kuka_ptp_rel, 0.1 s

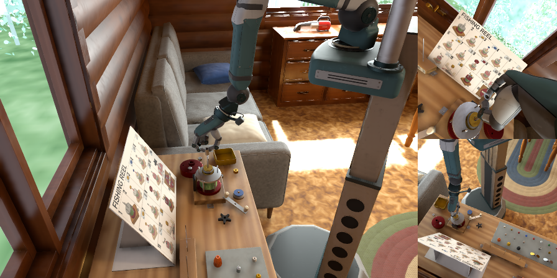R joints -44 64 112 -33 9, 408 359 204, -6 8 -100, 81 59 0, 3, tips 18 34 106, 19 58 108, 7 45 65. Torso joints 961. Base. Camera -72 1126 839, 44 -72 -54, -86 -51 -1

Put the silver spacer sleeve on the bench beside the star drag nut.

PTP_REL {A1 -2.27, A2 1.10, A3 -1.81, A4 0.66, A5 0.12}
GRIP(0.0)
